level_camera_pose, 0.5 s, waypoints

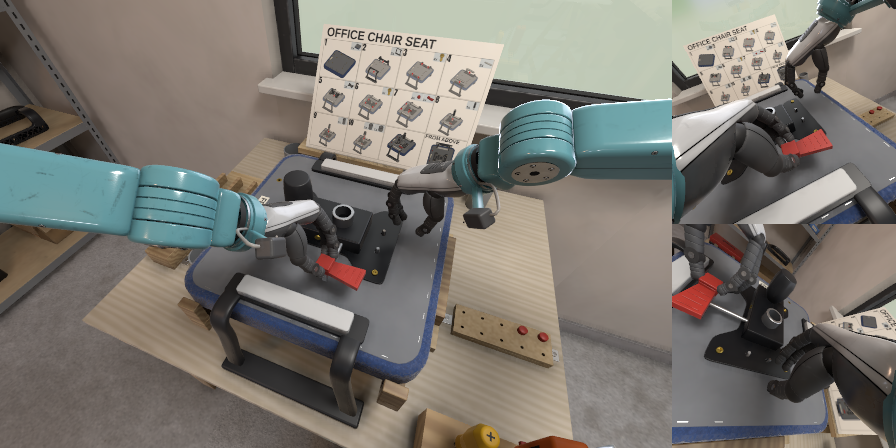R 127 370 334, 0 100 0, -70 0 71, 26, tips 15 26 124, 23 67 125, 6 67 125. L -19 361 251, 40 91 -15, -36 0 -93, 19, tips 14 -29 124, 23 -62 125, 7 -64 125. Base. Camera 645, 0 75 67, 100 0 0
R532593333500600500430500571026t500500500i500500500m500500500 L495590313540591485464500407019t500500500i500500500m500500500 B500500500

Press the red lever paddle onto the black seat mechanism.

Rm500499500 L496590313540591485464500407004t502483495i499510497m500506498
